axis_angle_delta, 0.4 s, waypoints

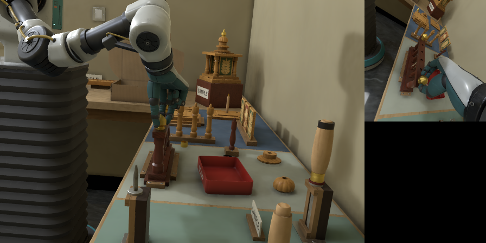R 500 -462 934, 0 0 -100, 32 95 0, 25, tips 15 26 124, 24 67 125, 6 66 124, -10 42 56, -22 42 51. Base. Camera 569 -1233 1117, -2 97 -23, 100 4 7

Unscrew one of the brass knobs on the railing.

position: 0.0 -0.1 0.0; rotation: -0.01 0.00 -1.00 31.1; gripper: 2.8; thumb: 0.0 -0.1 0.0; index: 0.0 0.2 0.0; middle: 0.0 0.3 0.0; ring: 0.0 -0.1 0.2; little: 0.0 0.0 0.1
base: 0.0 0.0 0.0
